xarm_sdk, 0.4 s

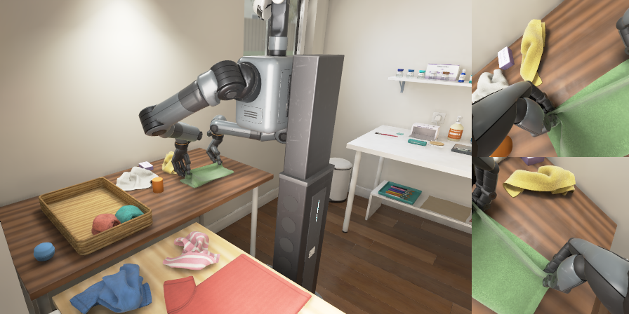R 485 -135 777, -49 0 -87, 87 1 -49, 0, tips 15 35 125, 24 50 125, 6 51 125, -13 47 121. L 495 65 780, -48 -3 -88, -87 -4 48, 0, tips 18 -42 122, 25 -58 125, 6 -55 123, -13 -52 121. Base. Camera -560 910 1378, 61 -70 -36, -75 -66 2
right.set_servo_cartesian([484.5, -134.7, 776.6, -150.5, -0.4, 90.4])
right.set_gripper_position(0)
right.move_thumb(14.7, 34.8, 124.8)
right.move_index(23.7, 49.9, 124.8)
right.move_middle(5.6, 51.4, 125.0)
right.move_ring(-12.6, 47.2, 121.1)
left.set_servo_cartesian([495.1, 65.0, 779.8, 151.1, -0.2, -87.3])
left.set_gripper_position(0)
left.move_thumb(18.3, -42.4, 121.6)
left.move_index(24.5, -58.2, 124.6)
left.move_middle(5.6, -55.1, 123.2)
left.move_ring(-13.0, -52.1, 121.3)
base.move(0.0, 0.0, 0.0)

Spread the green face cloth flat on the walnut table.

right.set_servo_cartesian([486.2, -134.8, 774.9, -150.5, -0.4, 90.4])
right.move_thumb(19.5, 59.7, 115.8)
right.move_index(22.9, 37.0, 119.4)
right.move_middle(5.6, 44.4, 121.7)
right.move_ring(-13.0, 47.1, 121.1)
left.set_servo_cartesian([495.8, 66.0, 778.4, 151.1, -0.2, -87.2])
left.move_thumb(18.6, -54.6, 116.5)
left.move_index(23.5, -47.4, 120.7)
left.move_middle(5.6, -52.7, 122.3)
left.move_ring(-13.2, -52.9, 121.3)
